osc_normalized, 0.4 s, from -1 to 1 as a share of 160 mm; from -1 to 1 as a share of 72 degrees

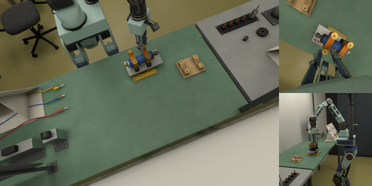R 339 287 151, -1 -1 -100, 70 -71 0, 34. Base. Camera 829 154 789, -37 4 -93, 36 93 -11

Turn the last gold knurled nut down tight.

[-0.002, 0.000, 0.002, 0.001, -0.002, -0.001, 1.00, 0.000, 0.000, 0.000]
